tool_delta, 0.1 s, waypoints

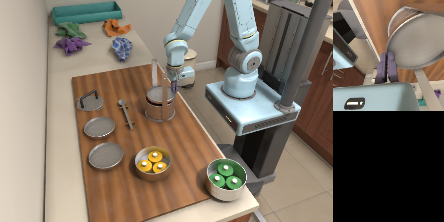R 32 583 880, 0 100 0, -94 0 -34, 3. Base. Camera 1544, 0 62 78, 100 0 0

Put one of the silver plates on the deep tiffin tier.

R498508507501500500497 B500499500
